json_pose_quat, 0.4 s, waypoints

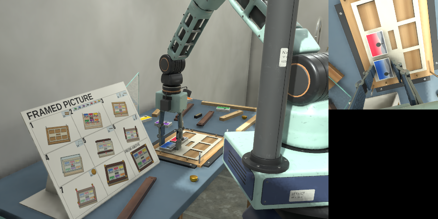R 489 234 34, 0 0 -100, -60 -80 0, 53. Base. Camera -696 421 516, 95 -13 -29, -13 -99 2
{"arm": {"position": [0.489, 0.234, 0.034], "rotation": [0.000, 0.949, -0.314, 0.002], "gripper": 0.053}, "base": [0.000, 0.000, 0.000]}

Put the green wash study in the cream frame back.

{"arm": {"position": [0.496, 0.225, 0.079], "rotation": [0.000, 0.923, -0.385, 0.003], "gripper": 0.063}}
